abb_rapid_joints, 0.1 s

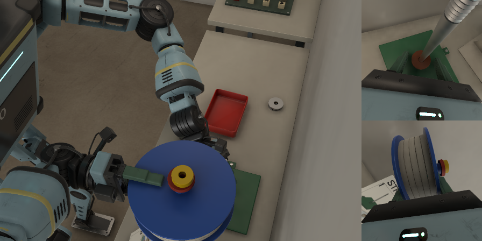R joints 123 31 -117 131 -3 -95 -157, 537 -104 346, 100 6 0, 0 -1 100, 62. L joints 90 30 -98 85 41 -33 47, 621 76 49, 58 -40 -71, -56 -83 1, 66. Torso joints 457. Base. Camera 717 -392 1020, -23 54 -81, 95 32 -5
T_ROB_R: MoveAbsJ [123.0,30.8,-117.5,131.0,-3.4,-94.9,-156.7], vmax, fine, tool0;
T_ROB_R: g_MoveTo 61.9;
T_ROB_L: MoveAbsJ [89.7,30.0,-97.7,85.3,40.5,-33.5,46.7], vmax, fine, tool0;
T_ROB_L: g_MoveTo 66.1;
Set_torso [457.3];
Set_base [0.0,0.0,0.0];

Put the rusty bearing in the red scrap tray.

T_ROB_R: MoveAbsJ [122.9,30.6,-117.8,131.0,-4.8,-95.6,-156.5], vmax, fine, tool0;
T_ROB_R: g_MoveTo 21.8;
T_ROB_L: MoveAbsJ [89.6,30.1,-97.7,85.4,40.4,-33.5,46.7], vmax, fine, tool0;
Set_base [0.1,0.2,0.0];
